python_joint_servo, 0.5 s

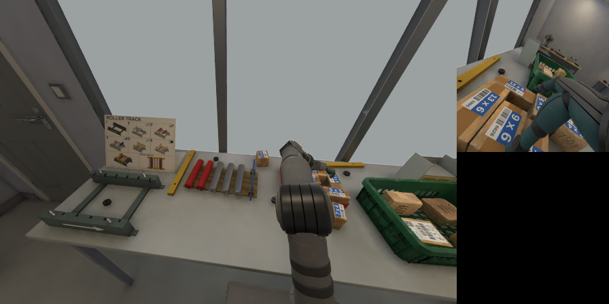R joints -27 31 -37 86 -39 60 118, 554 -155 960, 29 -25 -92, -16 -96 21, 81, tips 13 -17 100, 18 94 102, 3 97 101. Torso joints 456. Base. Camera 27 170 1443, 80 10 -60, 12 -99 0
arm.servo_j([-0.465, 0.535, -0.641, 1.510, -0.675, 1.046, 2.054])
arm.gripper.move(0.081)
arm.move_thumb(0.013, -0.017, 0.100)
arm.move_index(0.018, 0.094, 0.102)
arm.move_middle(0.003, 0.097, 0.101)
torso.move(0.456)
base.move(0.000, 0.000, 0.000)

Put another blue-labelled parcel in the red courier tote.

arm.servo_j([-0.330, 0.277, -0.660, 1.704, -0.525, 1.154, 1.751])
arm.gripper.move(0.066)
arm.move_thumb(0.012, -0.001, 0.105)
arm.move_index(0.017, 0.077, 0.105)
arm.move_middle(0.003, 0.076, 0.106)
